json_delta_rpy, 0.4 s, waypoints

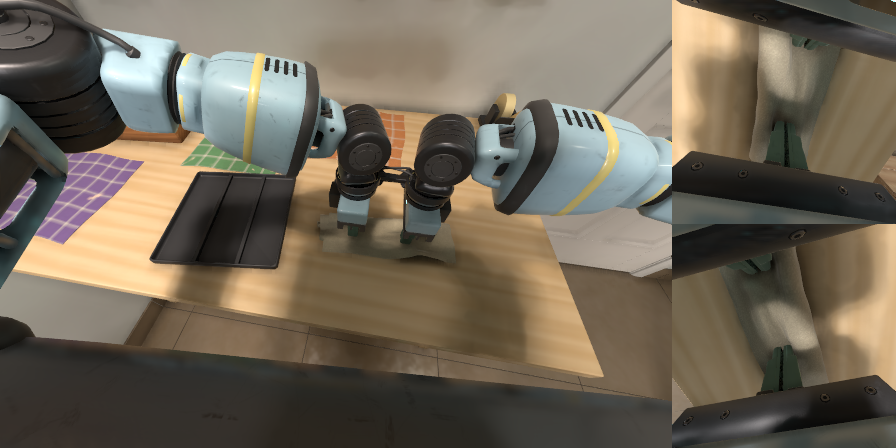R 474 -113 23, 0 0 -100, 100 -9 0, 2. L 481 -5 25, -1 -1 -100, -100 10 1, 2. Base. Head 5 55. Camera 207 6 431, 57 5 -82, 9 -100 0

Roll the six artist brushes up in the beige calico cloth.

{"right": {"position": {"x": 11.7, "y": -1.5, "z": -1.0}, "rotation": {"roll": 0.0, "pitch": 0.0, "yaw": -0.3}, "grip": 0.05}, "left": {"position": {"x": 12.4, "y": -1.4, "z": -1.0}, "rotation": {"roll": 0.0, "pitch": -0.1, "yaw": 0.0}, "grip": 0.06}}
